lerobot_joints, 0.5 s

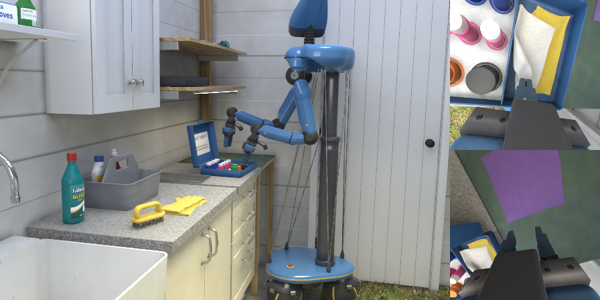R joints -20 21 92 -5 -106 30, 554 -58 121, 14 -3 -99, -19 -98 0, 43. L joints 0 -21 124 9 -83 -2, 376 183 54, 33 -15 -93, -5 -99 14, 2. Torso joints 785. Base. Camera -272 3079 538, 26 -96 -14, -97 -26 1
{"right_j1.pos": -20.5, "right_j2.pos": 21.0, "right_j3.pos": 91.6, "right_j4.pos": -4.7, "right_j5.pos": -105.6, "right_j6.pos": 29.7, "right_grip.pos": 46, "left_j1.pos": 0.3, "left_j2.pos": -21.1, "left_j3.pos": 123.9, "left_j4.pos": 8.8, "left_j5.pos": -83.4, "left_j6.pos": -1.6, "left_grip.pos": 2, "t1.pos": 785.2, "forward.pos": 0.0, "left.pos": 0.0, "turn_left.pos": 0.0}

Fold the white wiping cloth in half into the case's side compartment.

{"right_j1.pos": -28.6, "right_j2.pos": 26.8, "right_j3.pos": 86.1, "right_j4.pos": -5.4, "right_j5.pos": -107.4, "right_j6.pos": 34.8, "right_grip.pos": 42, "left_j1.pos": -5.1, "left_j2.pos": -20.5, "left_j3.pos": 128.9, "left_j4.pos": 5.1, "left_j5.pos": -86.6, "left_j6.pos": 3.6, "left_grip.pos": 0, "t1.pos": 785.2, "forward.pos": 0.0, "left.pos": 0.1, "turn_left.pos": 0.0}
